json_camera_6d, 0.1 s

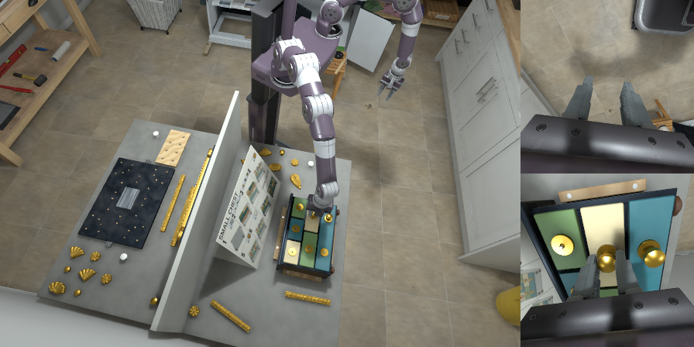R 224 164 1201, -4 49 87, 99 15 -4, 26. L 645 -408 1517, -3 49 87, -76 -58 30, 41. Base. Camera 1255, 3 -49 -87
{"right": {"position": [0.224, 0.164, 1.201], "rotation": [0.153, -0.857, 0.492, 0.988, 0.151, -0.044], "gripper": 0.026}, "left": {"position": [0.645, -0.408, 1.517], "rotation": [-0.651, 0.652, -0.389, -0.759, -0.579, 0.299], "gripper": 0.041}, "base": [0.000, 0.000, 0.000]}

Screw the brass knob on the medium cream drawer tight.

{"right": {"position": [0.225, 0.164, 1.202], "rotation": [0.585, -0.696, 0.417, 0.811, 0.522, -0.266], "gripper": 0.000}, "left": {"position": [0.645, -0.408, 1.517], "rotation": [-0.651, 0.652, -0.389, -0.759, -0.579, 0.299], "gripper": 0.041}, "base": [0.000, 0.000, 0.000]}
